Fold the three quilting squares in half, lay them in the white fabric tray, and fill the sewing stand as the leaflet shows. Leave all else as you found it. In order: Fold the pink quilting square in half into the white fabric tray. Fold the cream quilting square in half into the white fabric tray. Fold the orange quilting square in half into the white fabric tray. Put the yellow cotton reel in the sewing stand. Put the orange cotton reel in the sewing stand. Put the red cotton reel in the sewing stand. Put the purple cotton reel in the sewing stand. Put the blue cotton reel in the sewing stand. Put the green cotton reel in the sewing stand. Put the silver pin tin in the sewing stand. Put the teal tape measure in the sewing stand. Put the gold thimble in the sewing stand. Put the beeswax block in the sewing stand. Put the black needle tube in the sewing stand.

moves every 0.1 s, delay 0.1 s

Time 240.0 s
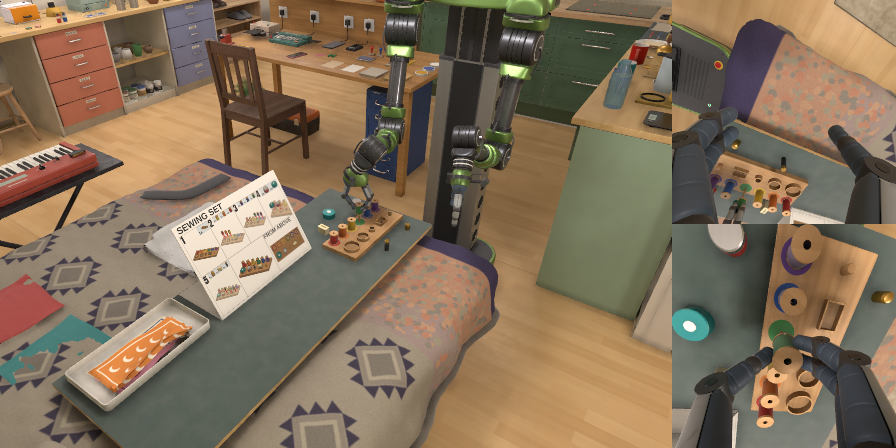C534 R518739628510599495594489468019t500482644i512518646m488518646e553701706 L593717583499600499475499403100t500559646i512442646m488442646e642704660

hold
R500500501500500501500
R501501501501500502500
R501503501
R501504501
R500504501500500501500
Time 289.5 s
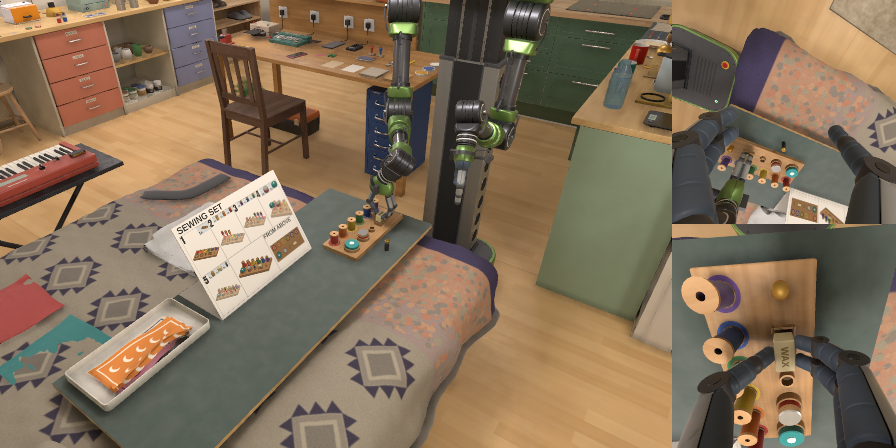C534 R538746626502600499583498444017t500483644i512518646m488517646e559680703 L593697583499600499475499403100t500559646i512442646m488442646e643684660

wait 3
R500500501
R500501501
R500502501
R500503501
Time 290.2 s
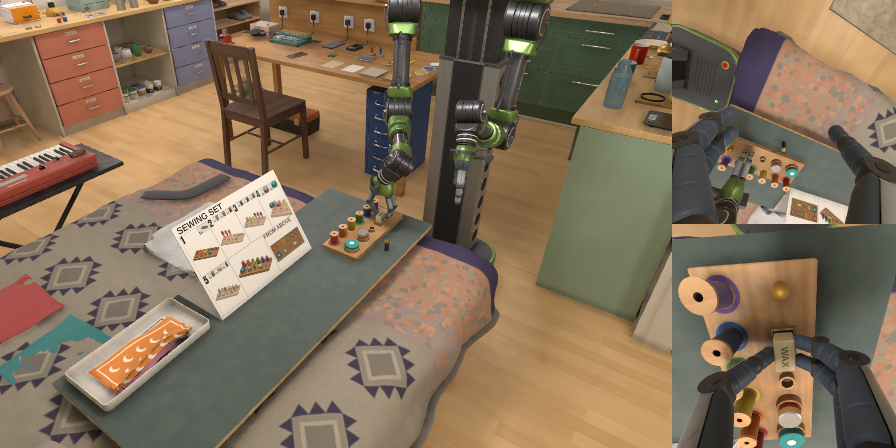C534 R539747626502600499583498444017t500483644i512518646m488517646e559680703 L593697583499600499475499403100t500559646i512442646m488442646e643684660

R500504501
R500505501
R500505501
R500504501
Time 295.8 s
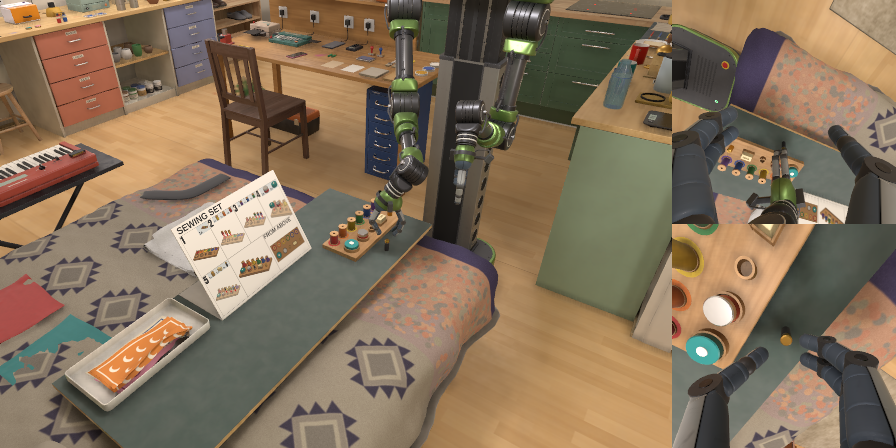C534 R540740591500600500600500506034t500474645i512525647m488525647e560665677 L593697583499600499475499403100t500559646i512442646m488442646e643684660

R499509501t500502500i500497500m500498500
R499513501t500506499i500495499m500495499
R500515501t500499500i500501500m500501500
R500516501t500499501i500501501m500500501
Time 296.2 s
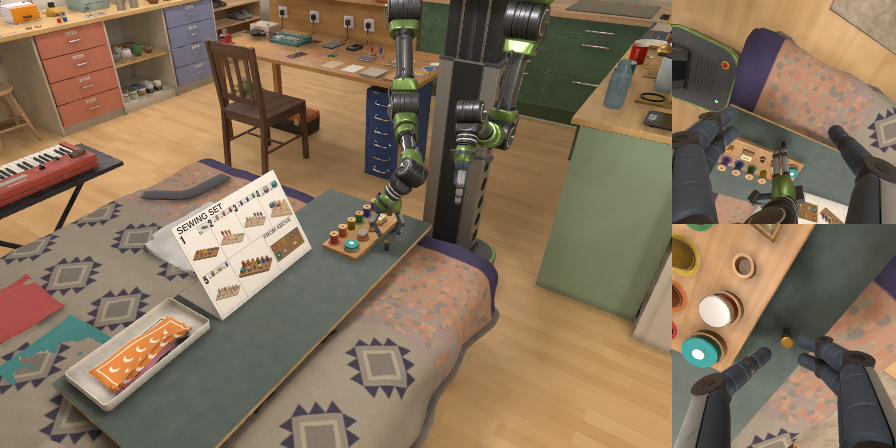C534 R540743591500600500600500506026t500478645i512521646m488522646e560664676 L593697583499600499475499403100t500559646i512442646m488442646e643684660

R500516501i500502501
R500516501
R500514502
R500510501
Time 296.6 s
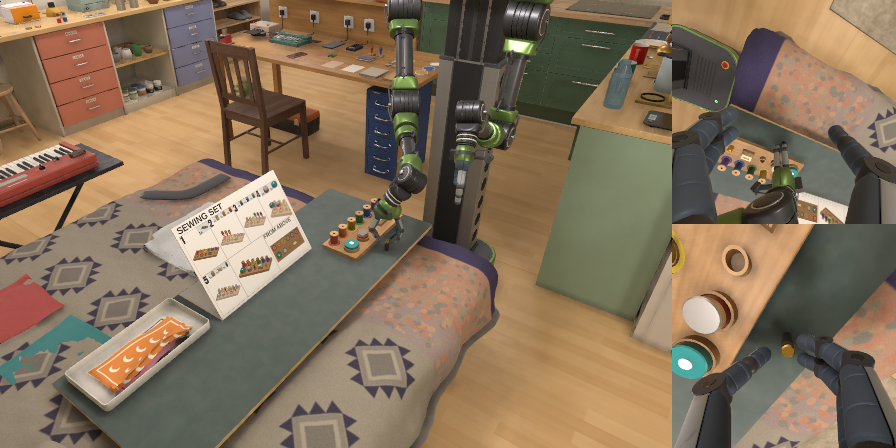C534 R540749591500600500600500506028t500477646i512522647m488522647e560661673 L593697583499600499475499403100t500559646i512442646m488442646e643684660

R500506501
hold
hold
hold
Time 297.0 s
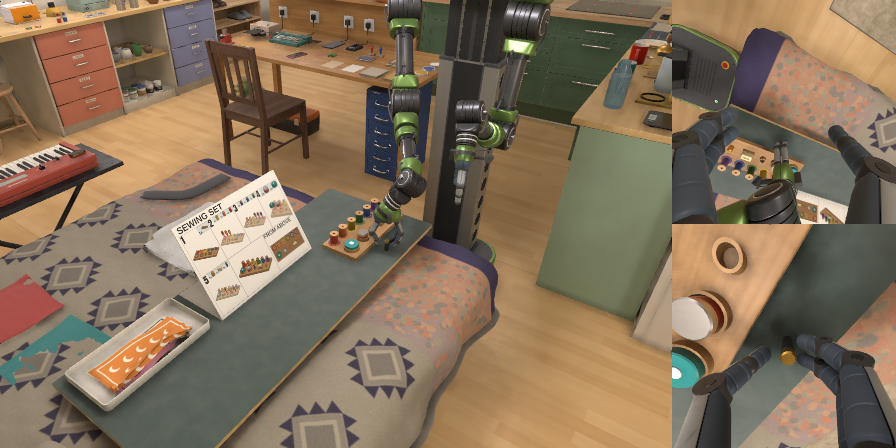C534 R540752591500600500600500506028t500477646i512522647m488522647e560659671 L593697583499600499475499403100t500559646i512442646m488442646e643684660

hold
hold
hold
R500498502
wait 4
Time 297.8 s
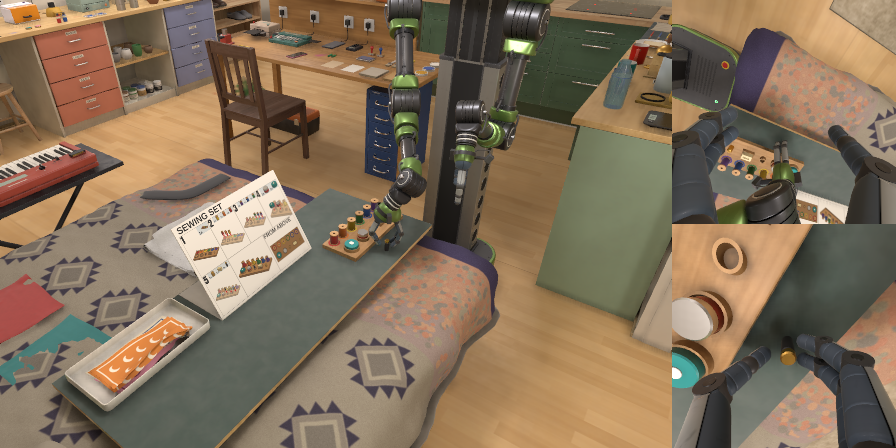C534 R540752591500600500600500506028t500477646i512522647m488522647e560660671 L593697583499600499475499403100t500559646i512442646m488442646e643684660

R500500501t500503499i500498499m500497499
R501501501t500510497i500492498m500491498
Rt500503499i500498499m500497499
Rt500510497i500492498m500492498
Rt500498502i500500501m500501501
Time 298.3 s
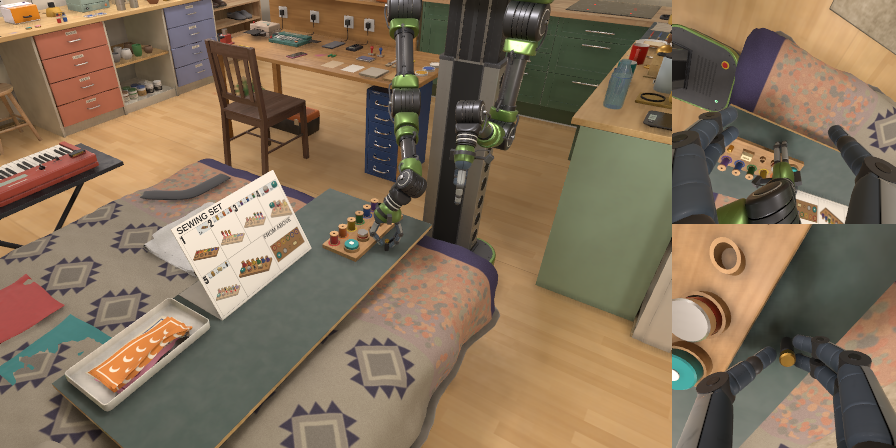C534 R540752591500600500600500506017t500483644i512518645m488516646e560659671 L593697583499600499475499403100t500559646i512442646m488442646e643684660

Rt500503500i500497500m500497500
Rt500496502i500502501m500503501
Ri500501501
Rt500497501
hold
Rt500505500i500495500m500496500
Rt500505500
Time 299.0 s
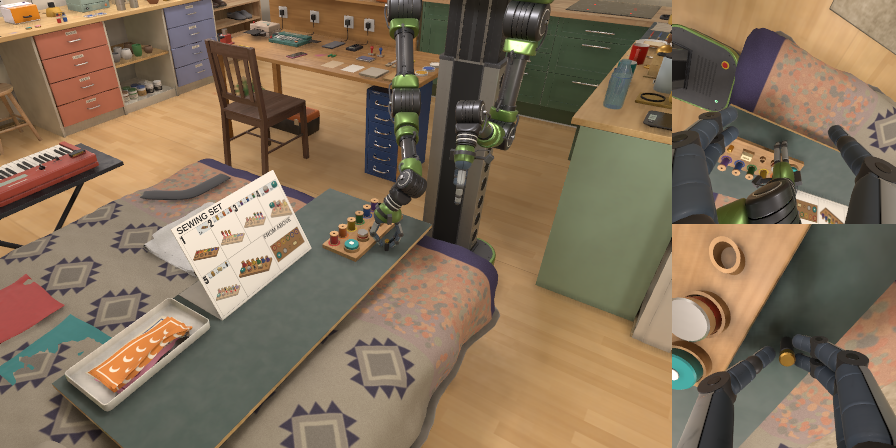C534 R540752591500600500600500506018t500482645i512517647m488517646e560659671 L593697583499600499475499403100t500559646i512442646m488442646e643684660

Ri500495500m500496500
Rt500503499i500498499
Rt500508497i500494498m500494498
Rt500512495i500491497m500491497
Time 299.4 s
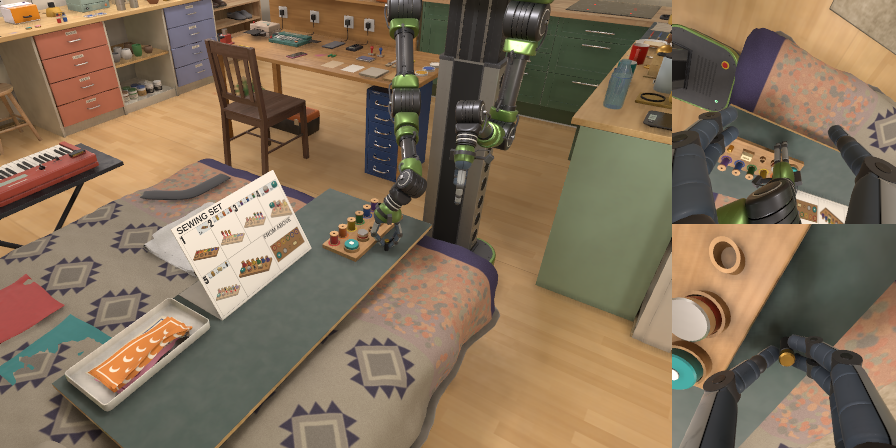C534 R540752591500600500600500506009t500487645i512513646m488513646e560659671 L593697583499600499475499403100t500559646i512442646m488442646e643684660

Rt500510496m500492497
Rt500508497
Rt500506498i500494498m500494498
Rt500505498i500495498
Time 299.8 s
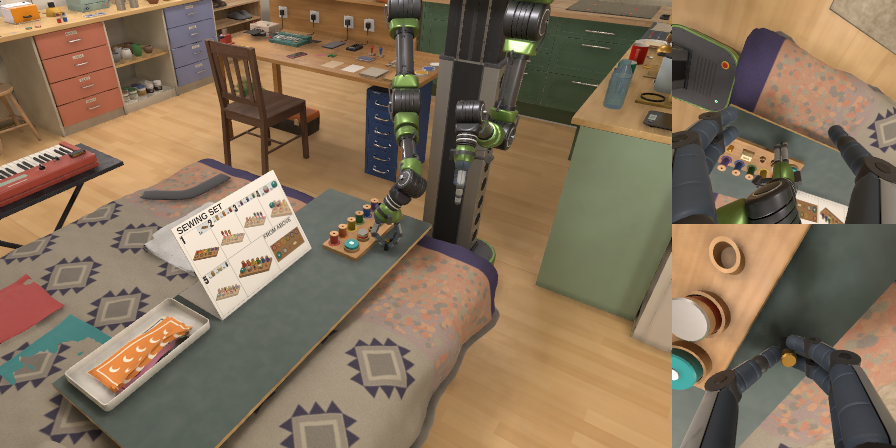C534 R540752591500600500600500506005t500489644i512511646m488512646e560659671 L593697583499600499475499403100t500559646i512442646m488442646e643684660

Rm500495498
Rt500504499i500496499m500496499
Ri500497499
Rt500503499
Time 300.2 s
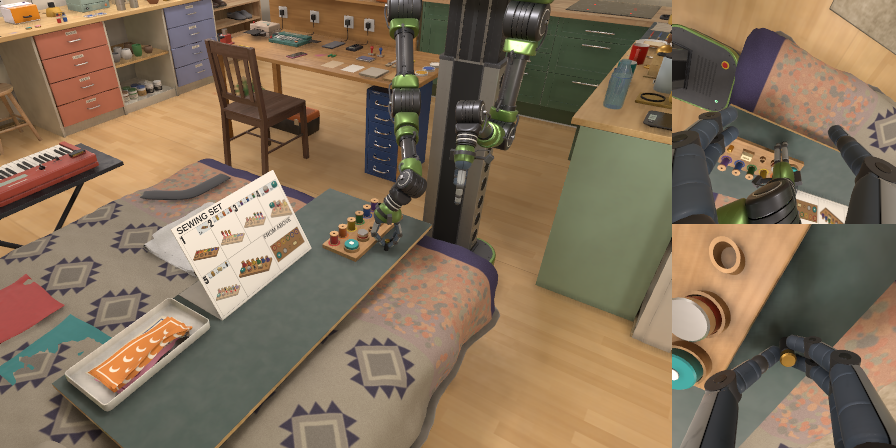C534 R540752591500600500600500506006t500488645i512511646m488512646e560659671 L593697583499600499475499403100t500559646i512442646m488442646e643684660

Rt500503499i500498499m500497499
R500498502t500502499m500498499
R500496502t500501499i500499499m500499499
R500495502
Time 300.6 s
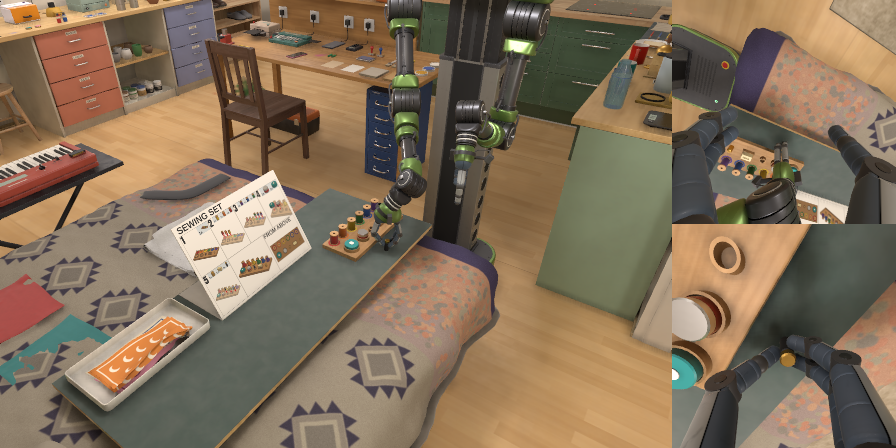C534 R540752591500600500600500506007t500488645i512512646m488512646e560659671 L593697583499600500475499403100t500559646i512442646m488442646e643684660

R500494501t500502499i500498499m500498499
R500492501t500505499i500496499m500496499
R500488502t500508497i500493498m500493498
R500484502t500509496m500492497
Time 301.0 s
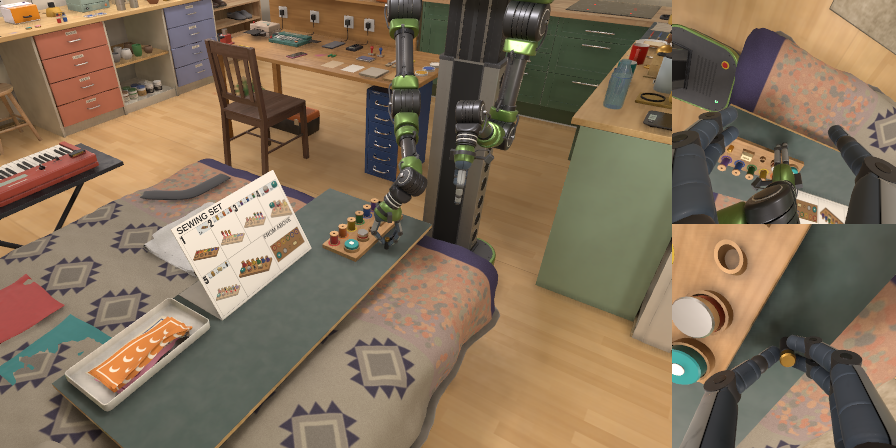C534 R540750591500600500600500506006t500488645i512511646m488512646e560660672 L593697583499600500475499403100t500559646i512442646m488442646e643684660

R499480503t500508497
R497478506t500506498i500495498m500495498 L500499501
R495478511t500504498
R494482514t500504499i500496499m500496499
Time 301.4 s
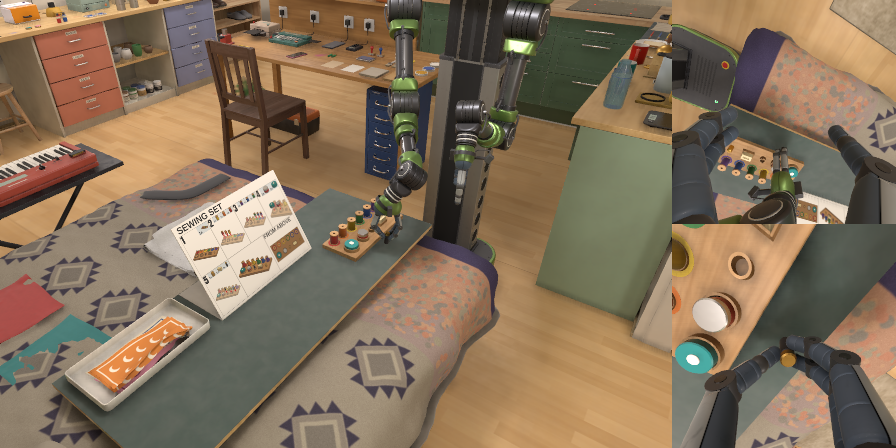C534 R540744592500600500600500506005t500489645i512511646m488512646e560664676 L593697583499600500475499403100t500559646i512442646m488442646e643684660

R493486517
R492492518500501500500t500504499i500497499
R491495519500502500500t500503499m500497499
R489497520500503500500t500502499i500498499m500498499
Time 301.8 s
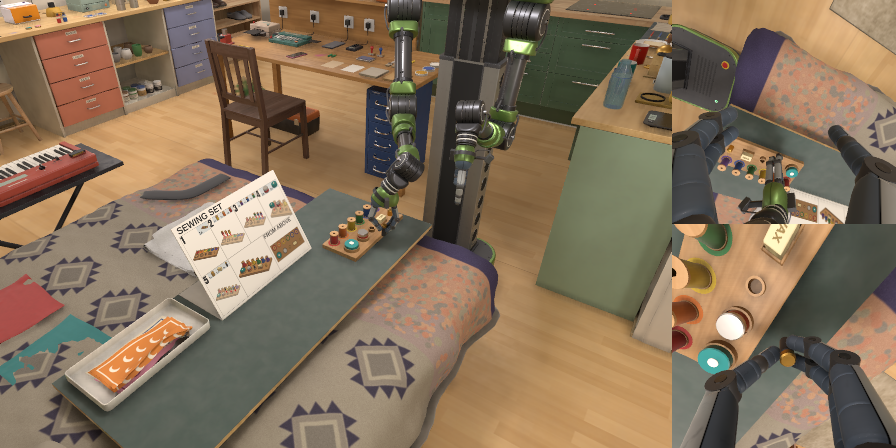C534 R538740597500600500600500506006t500488645i512511646m488512646e559669683 L593697583499600500475499403100t500559646i512442646m488442646e643684660

R489498522500503500500i500499499
R488498522500503500500t500501500m500499500
R488499522500503500500
R489500522t500503499i500498499m500497499
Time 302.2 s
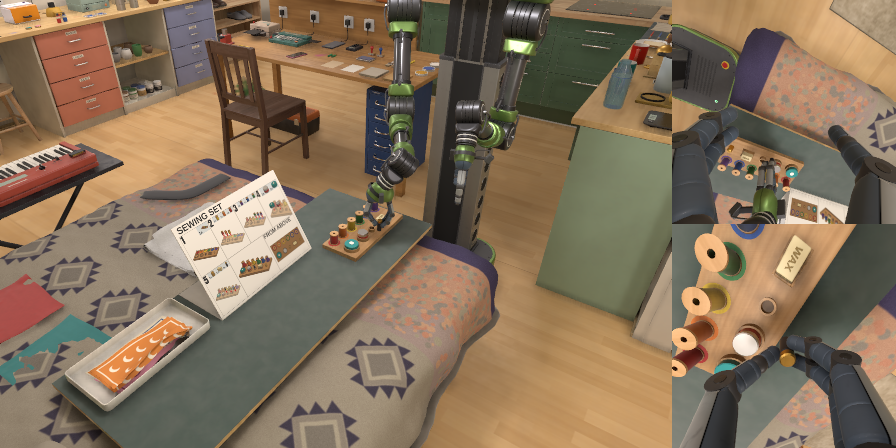C534 R534739604500600500600500502007t500487645i512512646m488512647e558673689 L593697583499600500475499403100t500559646i512442646m488442646e643684660

R489501520
R490503518t500502499i500498500
R492505516m500498499
R494505512
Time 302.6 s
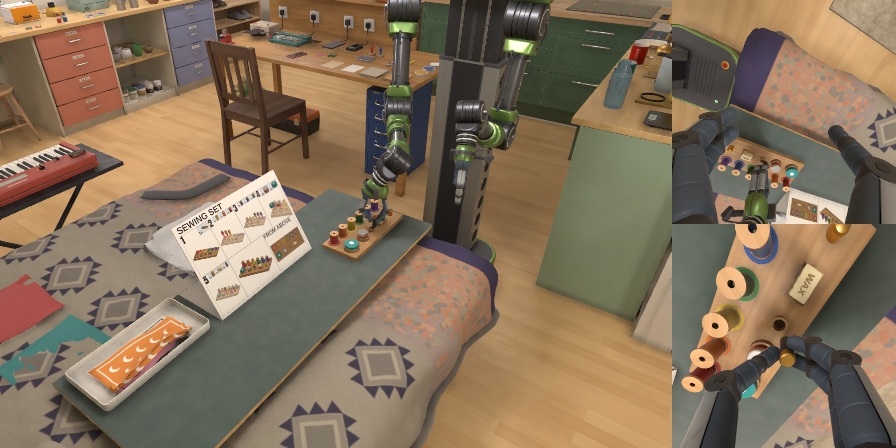C534 R531740610500600500600500501007t500488645i512512646m488512646e558676695 L593697583499600499475499403100t500559646i512442646m488442646e643684660

R496505509
Ri500499499
R499501503
hold
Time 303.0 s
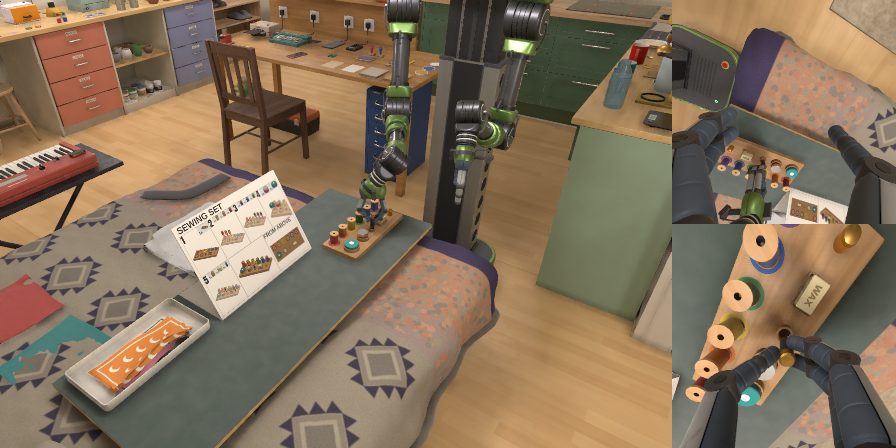C534 R529742612500600500600500501007t500487645i512511646m488512646e557678698 L593697583499600499475499403100t500559646i512442646m488442646e643684660

hold
Rt500504499i500497499m500497499
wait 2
R500500502
R499501503500500499500t500503499
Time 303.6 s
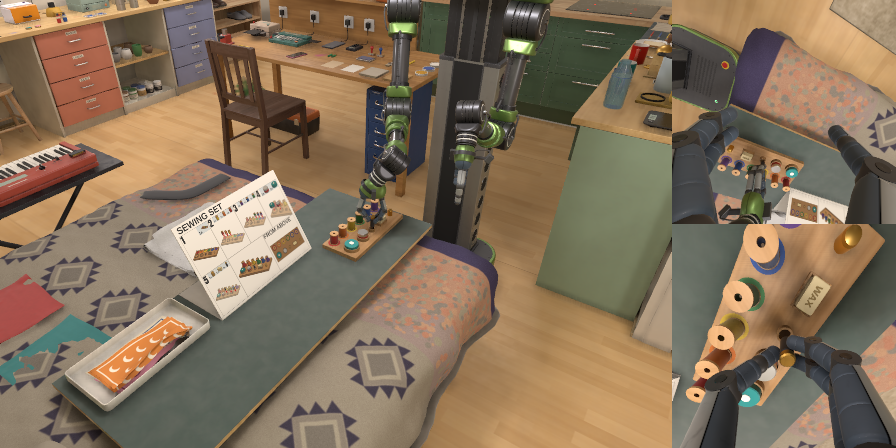C534 R529742612500600500600500501006t500488645i512511646m488512646e557678698 L593697583499600499475499403100t500559646i512442646m488442646e643684660

R499503504499500498500t500502499i500498500
R499504504m500498499
R499504504499500498500t500501499
R499503504499500498500i500499499
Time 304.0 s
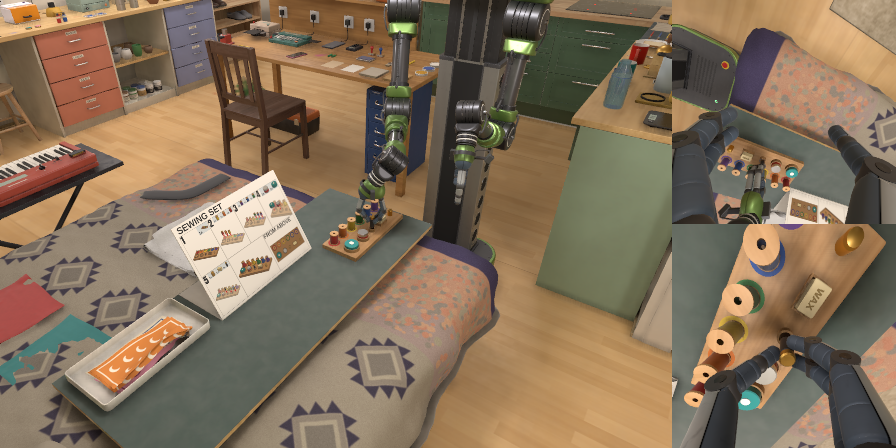C534 R529743613502600499600498501007t500488645i512511647m488512646e557678699 L593697583499600499475499403100t500559646i512442646m488442646e643684660

Rt500501500
Rt500503499i500498499m500497499
Rt500506498i500496499m500496499
hold
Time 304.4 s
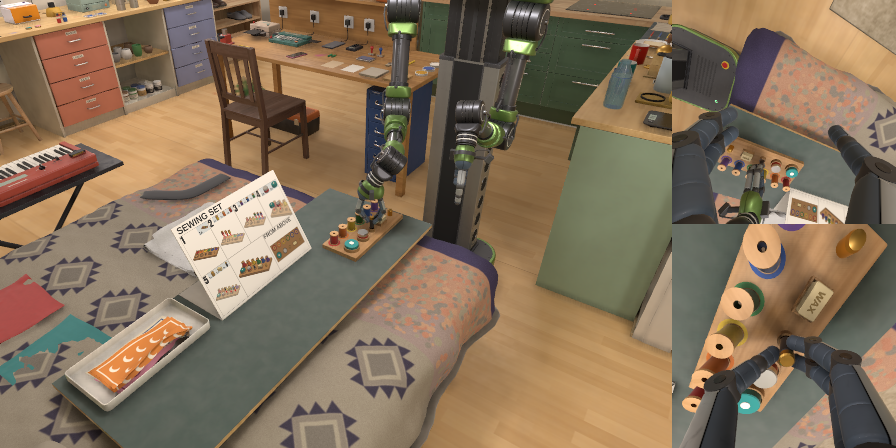C534 R529744614503600499600497501007t500487645i512511646m488512646e557679700 L593697583499600499475499403100t500559646i512442646m488442646e643684660

hold
R500500500t500504499i500497499
Rt500503499
R500501500t500502499i500498499m500497498
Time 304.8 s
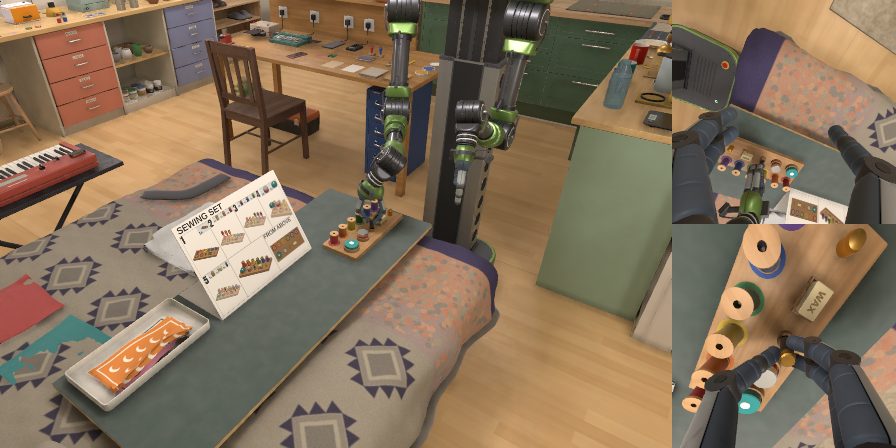C534 R529744614503600499600497501006t500488645i512511646m488512646e557679700 L593697583499600499475499403100t500559646i512442646m488442646e643684660

R501502500i500499499m500498499
R501504500t500501500i500499500
R501505501t500503499
R500505501t500505499i500496499m500496499
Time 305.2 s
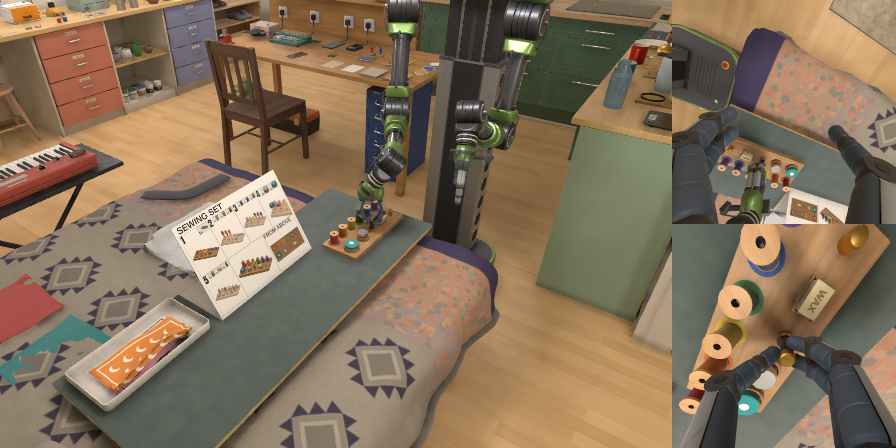C534 R529745613503600499600497501007t500487645i512512646m488512646e557678700 L593697583499600499475499403100t500559646i512442646m488442646e643684660

R500505501
R500505501t500503499i500498499m500497499
R500504501t500501499m500498499
R500503501i500499499
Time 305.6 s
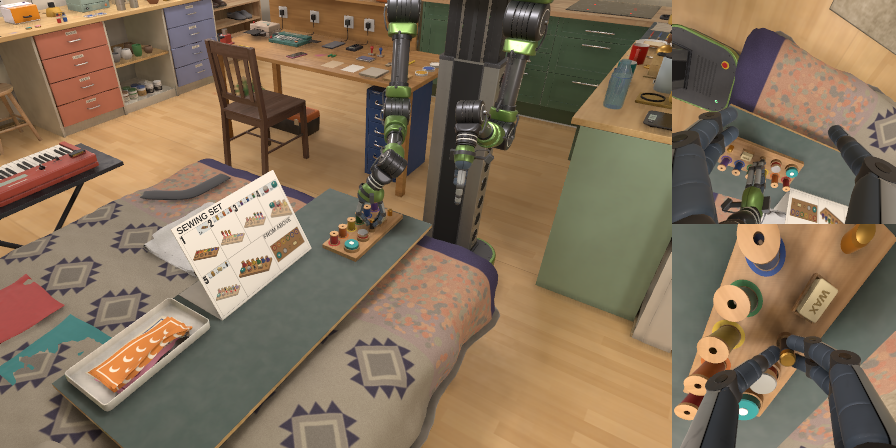C534 R529746614503600499600497501006t500488645i512511647m488512646e557678700 L593697583499600499475499403100t500559646i512442646m488442646e643684660

R500502501i500499500
hold
Rt500504499i500498499m500497499
hold
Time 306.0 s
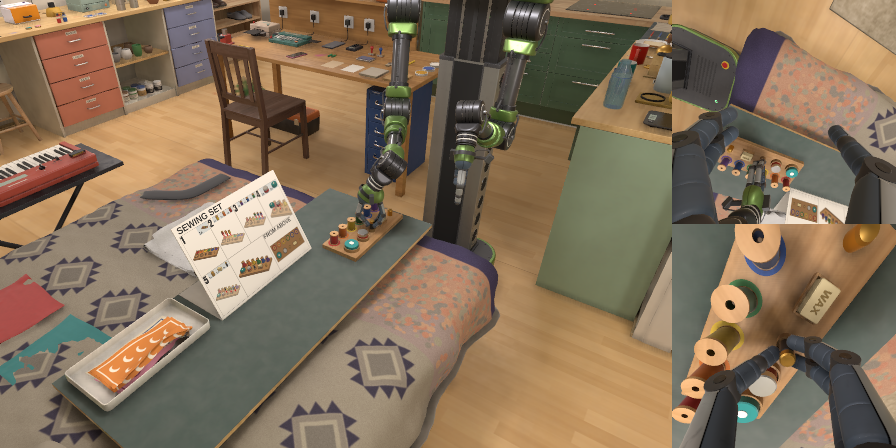C534 R529747614503600499600497501007t500488645i512512647m488512646e557678699 L593697583499600499475499403100t500559646i512442646m488442646e643684660

Rt500503499
Rt500502499
hold
Rm500498499
Rt500503499m500497499
hold
Rt500504499i500497499
Rt500502500i500499500m500498500
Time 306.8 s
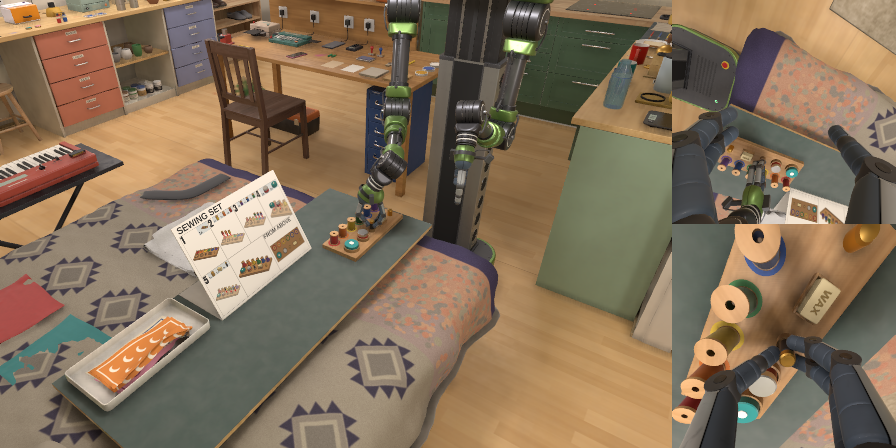C534 R529747614503600499600497501007t500488645i512511646m488512646e557678699 L593697583499600499475499403100t500559646i512442646m488442646e643684660

Rt500499500i500500501m500499500
Rt500498500i500502500m500501500
Rt500497500i500503500m500503500
Rt500496500i500504500m500505500
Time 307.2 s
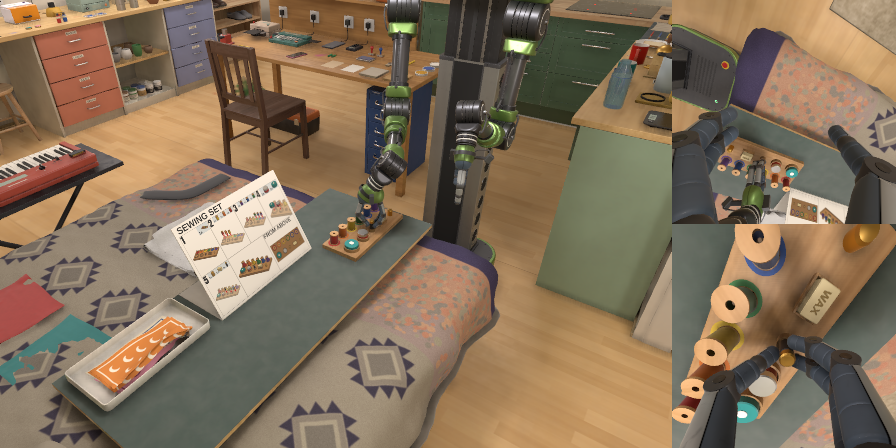C534 R529747614503600499600497501009t500486645i512513647m488513646e557678699 L593697583499600499475499403100t500559646i512442646m488442646e643684660

Rt500492500i500508500m500509500
Rt500491500i500509500m500509500
hold
Rt500496500i500505500
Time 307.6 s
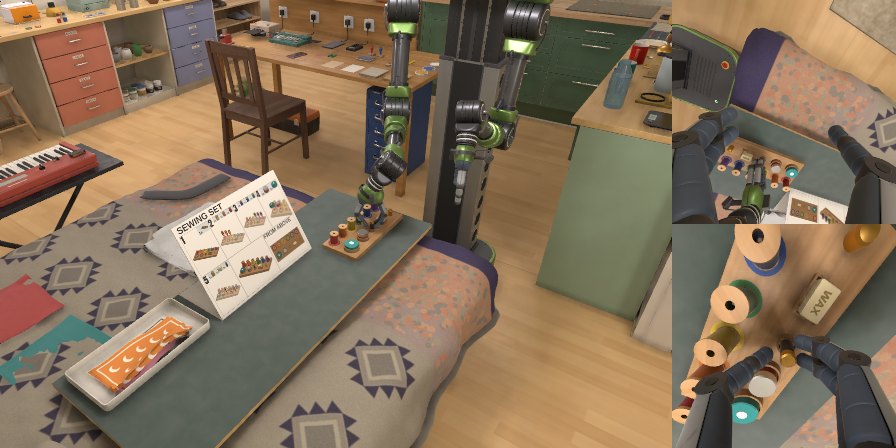C534 R529747614503600499600497501026t500478645i512521647m488521646e557678699 L593697583499600499475499403100t500559646i512442646m488442646e642684660

Rt500498500
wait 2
R500497501
R500493501
R500487501
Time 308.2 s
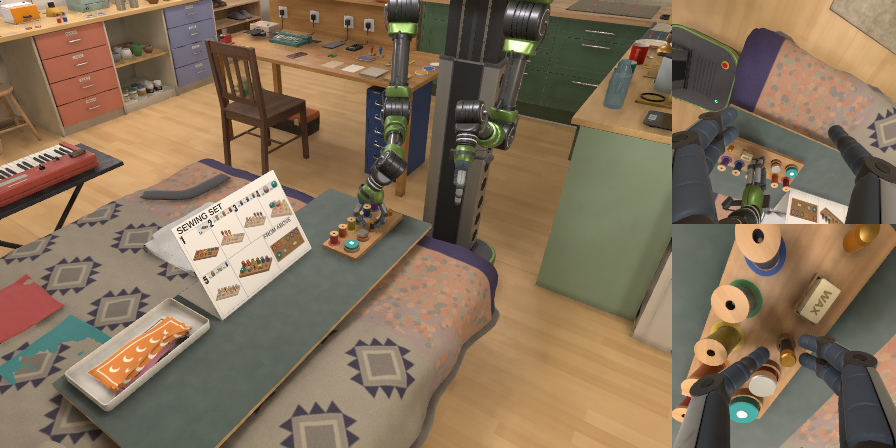C534 R529747614503600499600497501031t500475645i512524647m488523646e557678699 L593697583499600499475499403100t500559646i512442646m488442646e643684660

R500480501
R500476501
R501473501
R501473501
